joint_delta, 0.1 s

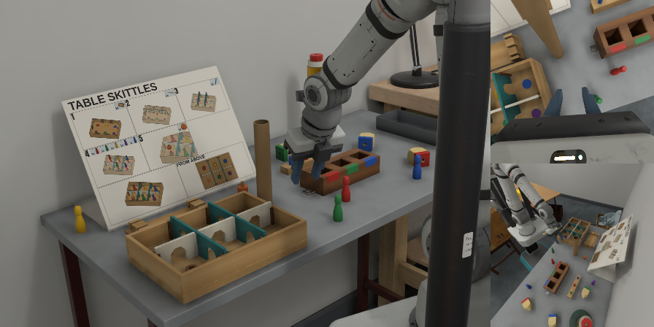R joints -10 2 133 -7 23 15, 481 65 111, 39 2 -92, 3 -100 -1, 37. Torso joints 381. Camera -613 614 641, 87 -33 -38, -37 -93 -5

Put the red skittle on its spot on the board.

R579511486517496461500
